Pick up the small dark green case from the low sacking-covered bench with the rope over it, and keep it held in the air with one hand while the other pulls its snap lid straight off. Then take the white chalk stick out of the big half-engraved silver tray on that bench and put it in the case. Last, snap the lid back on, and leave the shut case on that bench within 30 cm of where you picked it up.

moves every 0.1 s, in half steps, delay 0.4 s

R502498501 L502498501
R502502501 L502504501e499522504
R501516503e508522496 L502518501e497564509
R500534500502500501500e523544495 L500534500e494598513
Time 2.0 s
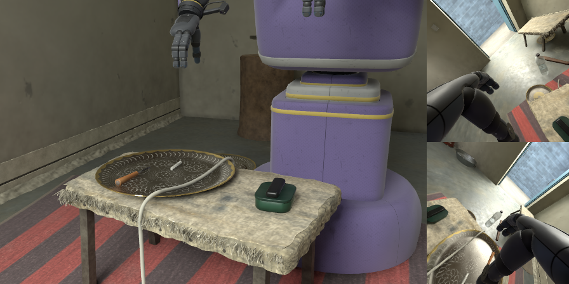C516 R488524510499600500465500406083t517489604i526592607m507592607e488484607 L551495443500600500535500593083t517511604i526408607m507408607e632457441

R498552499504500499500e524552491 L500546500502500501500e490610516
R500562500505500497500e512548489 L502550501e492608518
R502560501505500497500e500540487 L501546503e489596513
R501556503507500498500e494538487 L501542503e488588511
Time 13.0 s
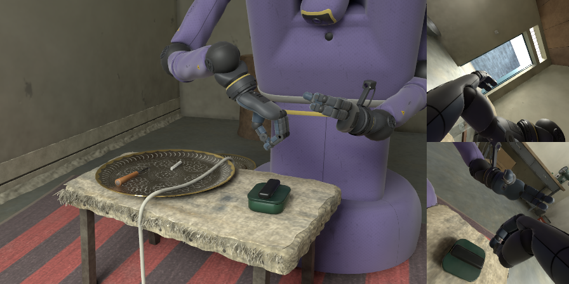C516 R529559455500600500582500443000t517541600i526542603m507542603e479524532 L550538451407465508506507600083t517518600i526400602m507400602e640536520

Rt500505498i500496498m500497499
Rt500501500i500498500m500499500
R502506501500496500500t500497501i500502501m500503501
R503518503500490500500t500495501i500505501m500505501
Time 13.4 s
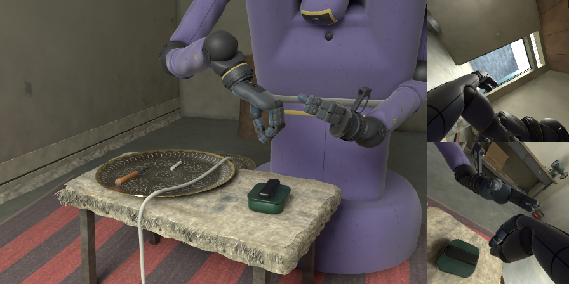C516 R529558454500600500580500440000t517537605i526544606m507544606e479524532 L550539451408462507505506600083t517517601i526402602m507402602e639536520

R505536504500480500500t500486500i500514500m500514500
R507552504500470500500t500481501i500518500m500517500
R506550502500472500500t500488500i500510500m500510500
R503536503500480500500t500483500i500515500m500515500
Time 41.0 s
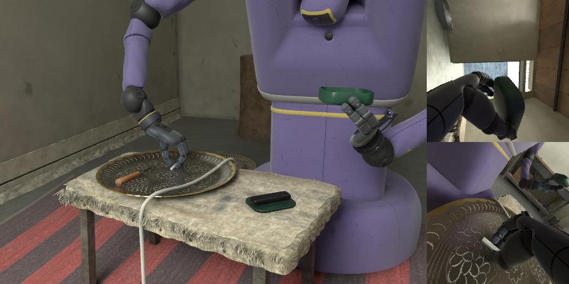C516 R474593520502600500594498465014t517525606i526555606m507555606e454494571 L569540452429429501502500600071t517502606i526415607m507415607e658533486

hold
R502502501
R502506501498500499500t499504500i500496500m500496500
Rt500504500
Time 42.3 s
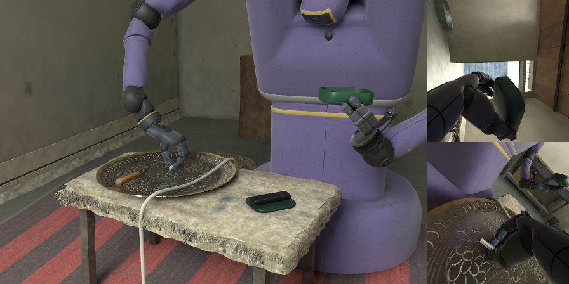C516 R474593519502600499594498465006t517526606i526548607m507548607e454494571 L569540452429429501502500600071t516502606i526415607m507415607e658533486

Rm500499500
hold
hold
R504502501
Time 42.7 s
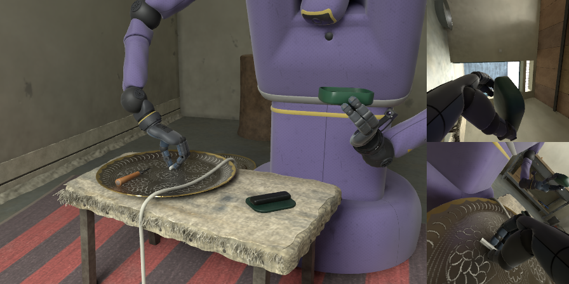C516 R474593519502600499594498465007t517527605i526550606m507550606e454494571 L569540452429429501502500600071t516502606i526415607m507415607e658533486

R504498501
R504496501
R502492501
R500486500
R500482500
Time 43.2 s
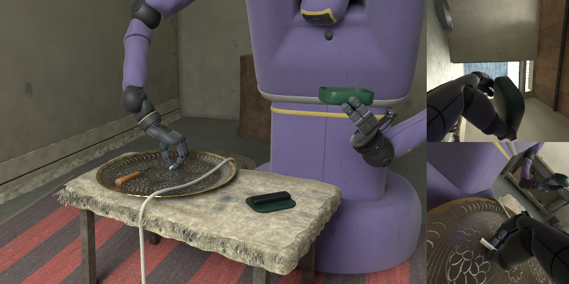C516 R474593519502600499594498465007t517527605i526549606m507549606e454494571 L569540452429429501502500600071t516502606i526415607m507415607e658533486

R502478501t500501500
R501478503
R500480500t500503500i500495500m500495500
R500486500
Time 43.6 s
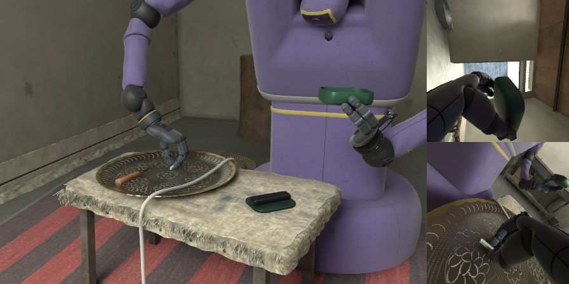C516 R474592519503600499594497465005t517528605i526549606m507549606e453492572 L569540452429429501502500600071t516502606i526415607m507415607e658533486

R500490500t499503500
Rt499503500
hold
Rt500503500
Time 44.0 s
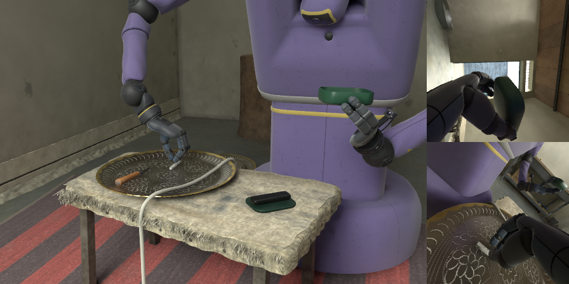C516 R474588519503600499594497465001t517530605i526547606m507547606e452489572 L569540452429429501502500600071t516502606i526415607m507415607e658533486

Rt500503500
Rt501500500
R499496502500506500500t500494501i500505501m500505501
R499494502500516500500t500480502i500521503m500521503
R499494502500526500500t500468501i500534501m500530502
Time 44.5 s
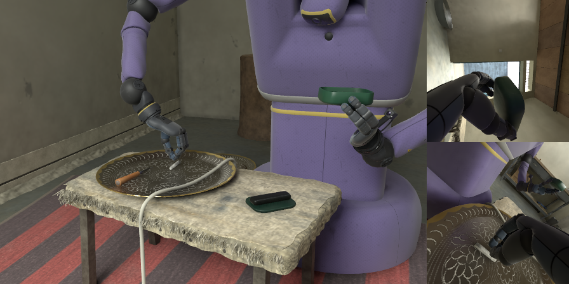C516 R474587519503600499594497465000t517534605i526544606m507544606e452489572 L569540452429429501502500600071t516502606i526415607m507415607e658533486

R499494504500532500500t500470499i500532498m500530499
R497492503502536501500i500520497m500520497
R497492503502536501500
R497492503500536500500
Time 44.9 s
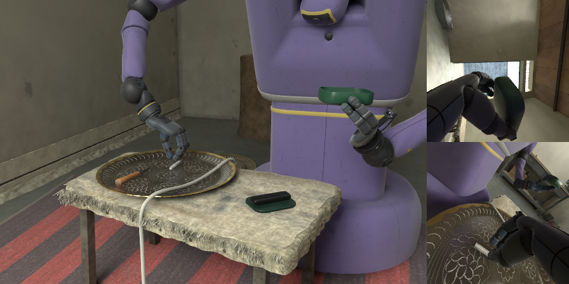C516 R474587519503600499589497455031t517517608i526563609m507563609e452487574 L569540452429429501502500600071t516502606i526415607m507415607e658533486

R499494504500536500500
R499492504500536500500
R496492505500536500500
R496492505499536502500
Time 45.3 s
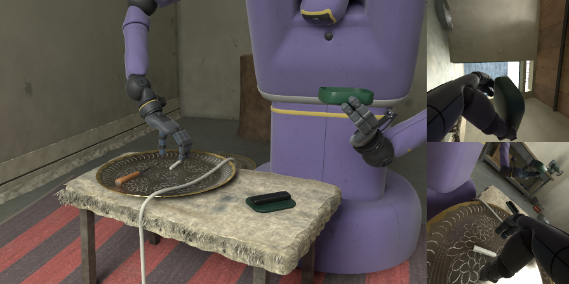C516 R473586520502600499573497432069t517498606i526583606m507583606e451483577 L569540452429429501502500600071t516502606i526415607m507415607e658533486

R497494503499536502500
R497494503500536500500
R497492503500536500500
R496492505500536500500
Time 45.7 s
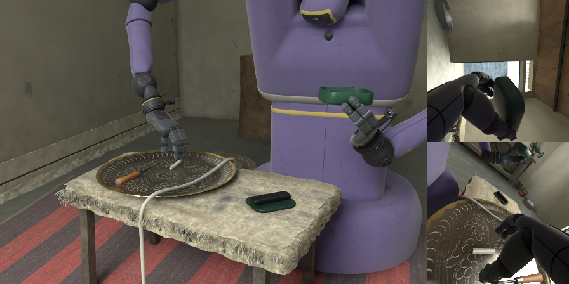C516 R472585521501600498549497413070t517497605i526583606m507583606e452481580 L569540452429429501502500600071t516502606i526415607m507415607e658533486

R496492505500536500500
R496492505500536500500e506498513
R497492503500536500500e503498505
R497492501500536500500e504498508
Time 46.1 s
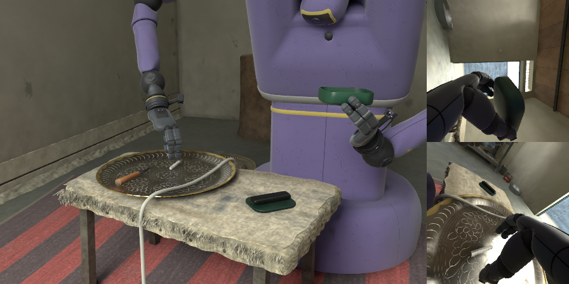C516 R471584521501600497524497403070t517497605i526583606m507583606e455481586 L569540452429429501502500600071t516502606i526415607m507415607e658533486

R499492504502538501500e508504509
R498492506502536501500e509504511
R496492505500536500500e509508509
R497492503500536500500e511512510
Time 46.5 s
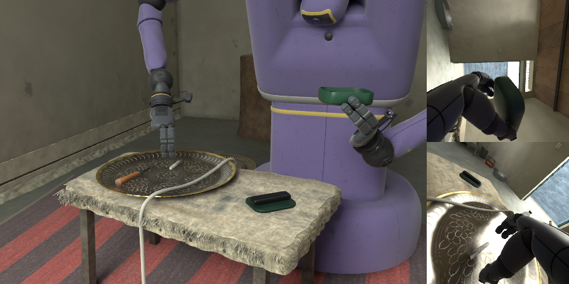C516 R471583521500600497500497400070t517497605i526583606m507583606e457481589 L569540452429429501502500600071t516502606i526415607m507415607e658533486

R497494503500536500500e513514511
R497494503499532502500
R499494502499524502500
R500494500500514500500
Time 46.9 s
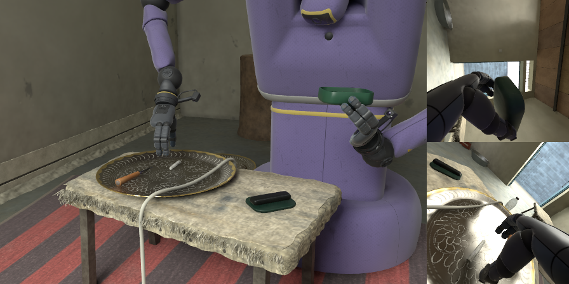C516 R470582522500600498472498404070t517497605i526583606m507583606e460482592 L569540452429429501502500600071t516502606i526415607m507415607e658534486

hold
R499496502500502500500
hold
hold
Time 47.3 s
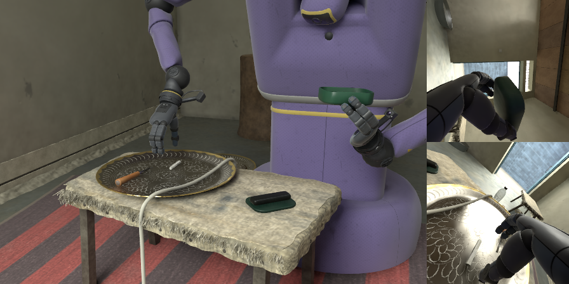C516 R469582522499600498454497411070t517497605i526583606m507583606e462485594 L569540452429429501502500600071t516502606i526415607m507415607e658533486

R506508500502500501500
R513518498t500499500i500501500m500501500
R516530495503502499500
R518536496
